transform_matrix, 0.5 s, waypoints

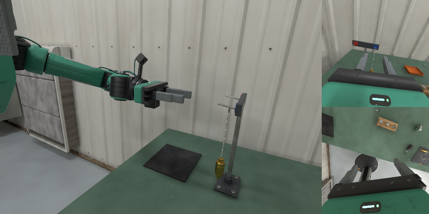R 493 -302 1220, 0 0 -100, 0 -100 0, 110. L 729 -8 1108, 89 -45 -1, -45 -89 0, 44. Base. Camera 682 -452 1217, -2 95 -30, 100 3 3
right matrix: 1.000 -0.001 -0.002 0.493 -0.001 -1.000 0.002 -0.302 -0.002 -0.002 -1.000 1.220; gripper: 0.110
left matrix: 0.004 -0.452 0.892 0.729 -0.004 -0.892 -0.451 -0.008 1.000 -0.002 -0.005 1.108; gripper: 0.044
base: 0.000 0.000 0.000

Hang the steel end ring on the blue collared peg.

right matrix: 1.000 -0.001 -0.002 0.493 -0.001 -1.000 0.001 -0.303 -0.002 -0.001 -1.000 1.220
left matrix: 0.002 -0.452 0.892 0.724 -0.001 -0.892 -0.452 -0.006 1.000 0.000 -0.002 1.110
